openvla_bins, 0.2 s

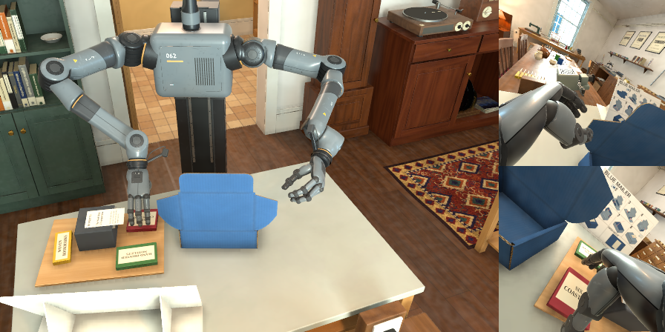R -336 141 1474, -1 83 55, 9 55 -83, 96, tips 16 -18 119, 29 110 122, 6 113 122, -19 112 118. L 119 72 1314, -84 54 -3, -36 -53 77, 31, tips 17 -23 123, 26 -71 125, 6 -71 124, -13 -40 66. Base. Camera 1829, 1 -81 -58

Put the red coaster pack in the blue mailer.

127 139 135 128 128 128 255 128 128 128 128 128 128 128 128 128 128 128 128 128 128 128 128 128 128 84 128 128 128 128 128 128 128 128 128 128 128 128 128 128 128
